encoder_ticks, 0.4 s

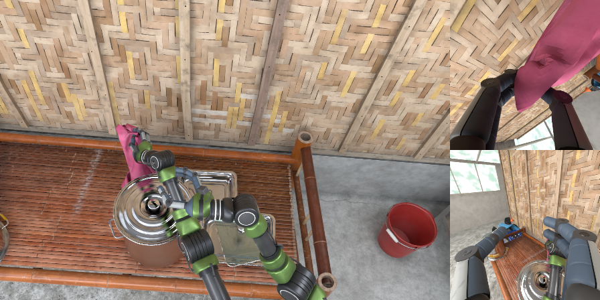R joints -59 109 35 41 -60 66, 448 495 774, 59 81 3, 81 -59 0, 60, tips 0 -39 145, 12 38 147, -12 38 146. L joints 30 94 23 -27 -63 -33, 864 702 462, 91 39 -11, -37 67 -64, 0, tips 0 8 145, 12 -5 147, -12 -4 147. Torso joints 88. Camera -176 384 1783, 60 -3 -80, 4 -100 7
1372,3292,2452,2512,1362,2801,60,0,-39,145,12,38,147,-12,38,146,2385,3115,2315,1736,1333,1675,0,0,8,145,12,-5,147,-12,-4,147,88

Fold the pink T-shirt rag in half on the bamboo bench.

1372,3291,2453,2512,1362,2801,60,0,-39,145,12,38,147,-12,38,146,2405,3092,2322,1724,1365,1605,0,0,-22,126,12,20,133,-12,19,133,88
